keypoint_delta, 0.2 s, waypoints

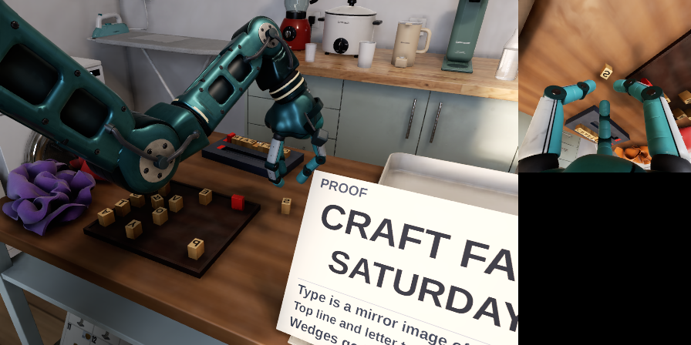R 59 330 612, -4 100 6, -99 -5 15, 33, tips 0 -25 153, 21 12 153, -21 12 153. Base. Camera 406, 1 47 88, 100 -2 0

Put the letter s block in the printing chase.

R515501487466498538478492496t500499500i500500500m500500500 B500500500
